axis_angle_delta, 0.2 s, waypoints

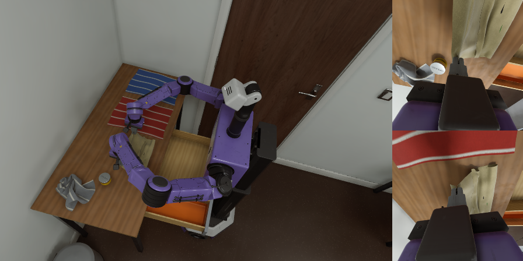R 564 -38 223, 9 0 -100, -100 -3 -9, 2. L 560 164 223, 9 0 -100, -100 1 -9, 2. Base. Camera 215 655 1365, 1 -58 -82, -97 -21 14

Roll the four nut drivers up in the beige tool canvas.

right position: -1.1 -0.1 1.3; rotation: -0.23 -0.97 0.00 1.1; gripper: 0.0
left position: -1.1 -0.1 1.2; rotation: -0.23 -0.97 0.00 1.1; gripper: 0.1
base: 0.0 0.0 0.0
